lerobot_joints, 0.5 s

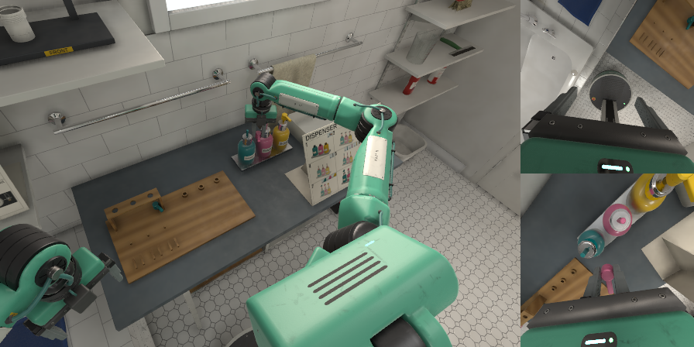R joints 112 78 -114 87 -85 88 -119, 538 -610 204, 0 1 -100, -81 -59 -1, 22. L joints 111 38 -85 116 -67 99 -99, 454 121 371, 0 0 -100, 0 -100 0, 110. Torso joints 598. Base. Camera 149 98 957, 29 -56 -78, -84 -54 8
{"right_j1.pos": 112.0, "right_j2.pos": 78.4, "right_j3.pos": -114.0, "right_j4.pos": 86.9, "right_j5.pos": -85.3, "right_j6.pos": 87.5, "right_j7.pos": -118.7, "right_grip.pos": 20, "left_j1.pos": 111.1, "left_j2.pos": 37.9, "left_j3.pos": -84.5, "left_j4.pos": 116.4, "left_j5.pos": -66.7, "left_j6.pos": 98.6, "left_j7.pos": -98.9, "left_grip.pos": 100, "t1.pos": 597.8, "forward.pos": 0.0, "left.pos": 0.0, "turn_left.pos": 0.0}

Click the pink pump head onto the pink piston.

{"right_j1.pos": 111.9, "right_j2.pos": 75.6, "right_j3.pos": -114.9, "right_j4.pos": 70.4, "right_j5.pos": -84.1, "right_j6.pos": 87.8, "right_j7.pos": -162.1, "right_grip.pos": 0, "left_j1.pos": 111.0, "left_j2.pos": 38.0, "left_j3.pos": -84.6, "left_j4.pos": 116.5, "left_j5.pos": -66.9, "left_j6.pos": 98.5, "left_j7.pos": -98.9, "left_grip.pos": 100, "t1.pos": 599.2, "forward.pos": -0.1, "left.pos": -0.1, "turn_left.pos": 0.0}
